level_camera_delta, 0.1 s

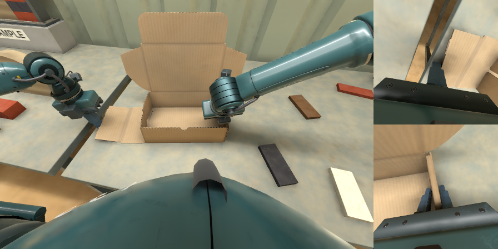R 118 383 356, 16 84 51, 98 -20 1, 22. L -299 393 322, 15 99 1, 99 -15 2, 0. Base. Head 6 51. Camera 1257, 0 78 63, 100 0 0

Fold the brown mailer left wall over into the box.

R502513503503500498497 L509500501499500477501 B500500500 E500500
